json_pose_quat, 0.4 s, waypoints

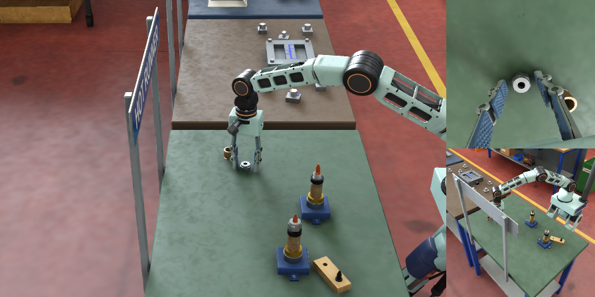R 640 -228 22, -1 0 -100, 97 -24 -1, 54. Base. Camera 665 1460 1179, 2 -84 -55, -100 -2 -1
{"arm": {"position": [0.640, -0.228, 0.022], "rotation": [0.001, -0.788, -0.616, 0.003], "gripper": 0.054}, "base": [0.000, 0.000, 0.000]}

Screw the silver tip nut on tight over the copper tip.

{"arm": {"position": [0.641, -0.228, 0.022], "rotation": [0.001, -0.788, -0.616, 0.002], "gripper": 0.014}}
